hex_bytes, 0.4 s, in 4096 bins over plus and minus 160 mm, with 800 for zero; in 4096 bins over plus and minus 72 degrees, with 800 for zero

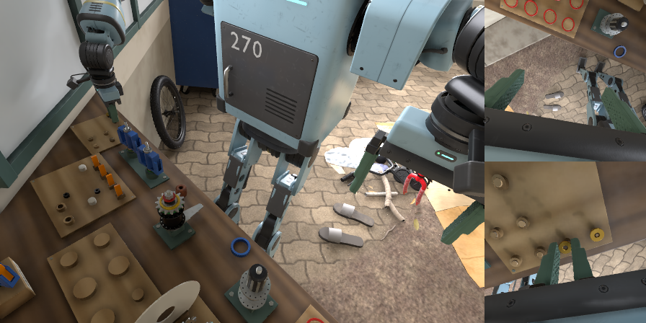R -385 573 779, -1 100 0, -58 0 81, 18. L 232 278 223, 0 100 0, -78 0 62, 110. Base. Camera 1427, 6 69 72, 100 -8 0

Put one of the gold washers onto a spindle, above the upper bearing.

80C51A553800800800FF3800800800800800800000800800800
